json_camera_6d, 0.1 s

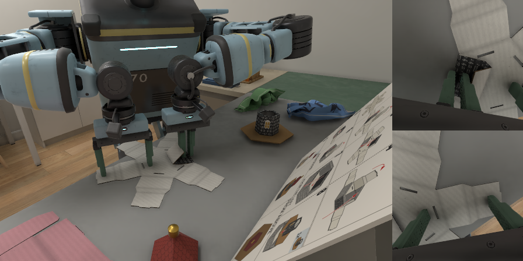R -167 85 569, 0 91 42, -92 16 -36, 98. L -25 55 623, 0 91 42, -92 16 -35, 10. Base. Camera 337, -1 -90 -44
{"right": {"position": [-0.167, 0.085, 0.569], "rotation": [0.392, 0.392, -0.832, -0.920, 0.163, -0.357], "gripper": 0.098}, "left": {"position": [-0.025, 0.055, 0.623], "rotation": [0.384, 0.391, -0.837, -0.923, 0.164, -0.347], "gripper": 0.010}, "base": [0.000, 0.000, 0.000]}

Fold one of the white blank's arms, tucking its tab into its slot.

{"right": {"position": [-0.168, 0.092, 0.573], "rotation": [0.391, 0.399, -0.830, -0.920, 0.140, -0.366], "gripper": 0.100}, "left": {"position": [-0.024, 0.057, 0.624], "rotation": [0.392, 0.393, -0.832, -0.920, 0.140, -0.367], "gripper": 0.013}, "base": [0.000, 0.000, 0.000]}
